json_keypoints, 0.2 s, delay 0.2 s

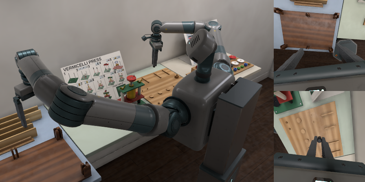R 597 -412 184, 0 0 -100, 80 -60 0, 17. L 501 519 341, 0 0 -100, 0 -100 0, 128. Base. Camera -373 969 1080, 52 -65 -56, -77 -64 3
{"right": {"points": [596.9, -412.0, 303.7, 582.0, -401.3, 183.7, 611.9, -423.5, 183.8]}, "left": {"points": [501.1, 518.9, 461.0, 500.9, 444.9, 341.0, 500.8, 592.9, 341.0]}, "base": [0.0, 0.0, 0.000]}

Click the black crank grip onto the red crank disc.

{"right": {"points": [577.3, -306.2, 347.1, 564.1, -299.3, 227.2, 588.9, -312.3, 227.0]}, "left": {"points": [501.0, 519.1, 460.8, 500.9, 445.1, 340.8, 500.8, 593.1, 340.8]}}
